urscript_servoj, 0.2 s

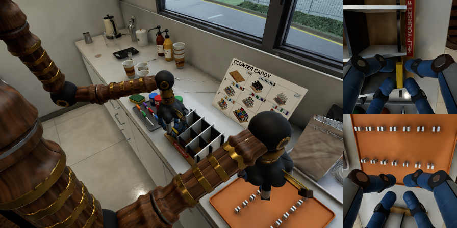R joints -27 -5 38 118 7 -100 -144, 549 -331 1056, 25 2 -97, -68 71 -16, 25, tips 0 -23 179, 22 0 178, 0 22 178, -23 0 178. L joints -97 -16 68 104 16 -94 75, 506 121 943, 4 -5 -100, -73 -69 1, 31, tips 0 25 179, 25 -1 179, 0 -25 179, -25 0 179. Torso joints 668. Base. Camera 174 -486 1641, 36 67 -65, 84 -54 -9
servoj([-0.4631, -0.0813, 0.6633, 2.0621, 0.1213, -1.7460, -2.5076]) # right
rq_move(222) # right
set_thumb([0.000, -0.023, 0.179]) # right
set_index([0.022, 0.000, 0.178]) # right
set_middle([0.000, 0.022, 0.178]) # right
set_ring([-0.023, 0.000, 0.178]) # right
servoj([-1.6895, -0.2724, 1.1947, 1.8109, 0.2774, -1.6378, 1.3044]) # left
rq_move(215) # left
set_thumb([0.000, 0.025, 0.179]) # left
set_index([0.025, -0.001, 0.179]) # left
set_middle([0.000, -0.025, 0.179]) # left
set_ring([-0.025, 0.000, 0.179]) # left
set_torso([0.668])
set_base([0.000, 0.000, 0.0000])

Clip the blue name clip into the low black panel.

rq_move(223) # right
set_thumb([0.000, -0.023, 0.178]) # right
set_ring([-0.022, 0.000, 0.178]) # right
servoj([-1.6123, -0.2385, 1.1705, 1.8471, 0.2482, -1.6826, 1.2553]) # left
rq_move(213) # left
set_thumb([0.000, 0.026, 0.179]) # left
set_index([0.026, -0.001, 0.179]) # left
